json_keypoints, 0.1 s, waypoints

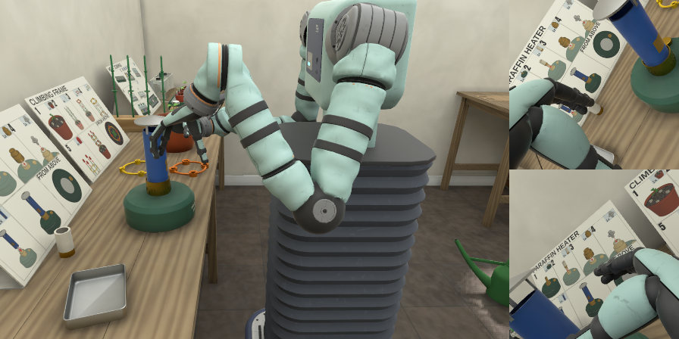R 439 -37 200, 25 97 -4, 97 -25 1, 81, tips 13 -10 103, 18 89 104, 3 90 105. L 364 223 238, 0 0 -100, -94 33 0, 81, tips 13 10 103, 18 -89 104, 3 -90 105. Base. Camera 246 894 495, -4 -92 -39, -100 3 2
{"right": {"points": [408.6, -153.0, 204.5, 390.5, -24.3, 199.7, 487.8, -49.9, 200.5], "thumb": [12.7, -10.5, 103.3], "index": [17.8, 89.0, 104.3], "middle": [3.4, 89.6, 105.3]}, "left": {"points": [364.1, 222.8, 357.6, 316.9, 239.3, 237.4, 411.9, 206.2, 237.7], "thumb": [12.7, 10.3, 103.3], "index": [17.8, -89.0, 104.3], "middle": [3.4, -89.5, 105.3]}, "base": [0.0, 0.0, 0.000]}

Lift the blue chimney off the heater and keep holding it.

{"right": {"points": [410.7, -153.2, 202.9, 392.7, -24.4, 198.1, 489.9, -50.1, 198.5], "thumb": [12.6, -10.3, 103.3]}, "left": {"points": [367.0, 222.8, 356.7, 319.4, 239.2, 236.7, 414.4, 206.1, 236.7]}, "base": [0.6, 0.1, -0.001]}
